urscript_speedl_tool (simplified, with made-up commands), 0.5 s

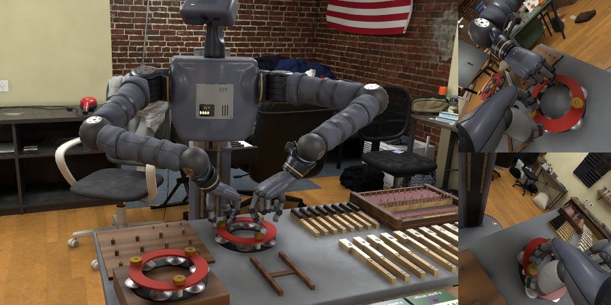R -7 537 1207, 0 100 0, 76 0 65, 28, tips 15 25 125, 24 68 126, 6 69 125, -10 40 66, -21 39 60. L 117 505 1170, 0 100 0, 97 0 25, 30, tips 15 -24 124, 24 -70 125, 6 -69 125, -10 -40 66, -22 -39 59. Base. Camera 584, 1 27 96, 100 -3 0

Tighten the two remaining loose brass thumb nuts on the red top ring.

right: speedl(in_tool([0.000, 0.000, 0.000, 0.00, 0.00, 0.00]), a=5)
right: rq_move(181)
right: set_thumb([0.000, 0.000, 0.000])
right: set_index([0.000, 0.000, 0.000])
right: set_middle([0.000, 0.000, 0.000])
right: set_ring([0.000, 0.000, 0.000])
right: set_little([0.000, 0.000, 0.000])
left: speedl(in_tool([-0.025, -0.026, 0.007, 0.00, 0.01, -0.71]), a=5)
left: rq_move(174)
left: set_thumb([0.000, 0.000, 0.000])
left: set_index([0.000, 0.000, 0.000])
left: set_middle([0.000, 0.000, 0.000])
left: set_ring([0.000, 0.000, 0.000])
left: set_little([0.000, 0.000, 0.000])
set_base([0.000, 0.000, 0.000])
